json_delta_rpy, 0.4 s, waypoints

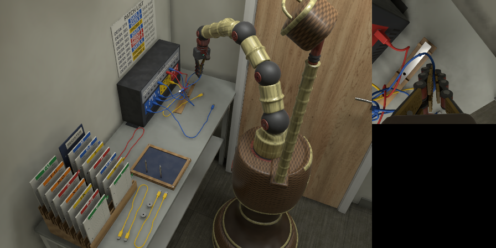R 490 -519 913, 7 4 -100, -79 -61 -8, 2. Camera 164 1292 2308, 16 -69 -71, -98 -22 0

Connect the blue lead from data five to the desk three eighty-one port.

{"arm": {"position": {"x": 2.7, "y": 3.5, "z": 0.9}, "rotation": {"roll": -0.3, "pitch": 0.1, "yaw": 0.0}, "grip": 0.00}}
